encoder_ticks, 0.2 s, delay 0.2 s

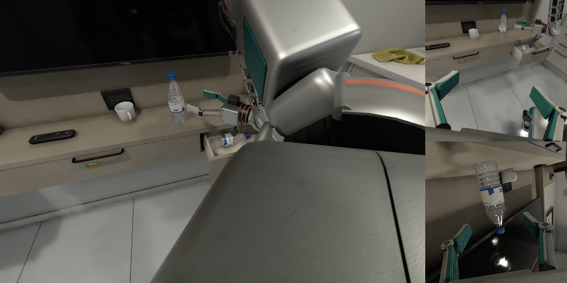R joints 143 37 136 128 69 143 128, 514 -567 894, 100 3 0, -3 100 0, 110. L joints 60 49 -30 144 -119 75 -24, 460 71 974, 27 -84 -47, -96 -24 -13, 144. Torso joints 160. Camera 177 -72 1243, 35 -63 -69, -88 -48 0
3674,2470,3591,3504,2830,3670,3503,110,2734,2608,1711,3683,694,2900,1778,144,160

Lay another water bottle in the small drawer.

3517,2391,3649,3285,2887,3667,3668,99,2734,2608,1712,3683,695,2899,1777,144,160
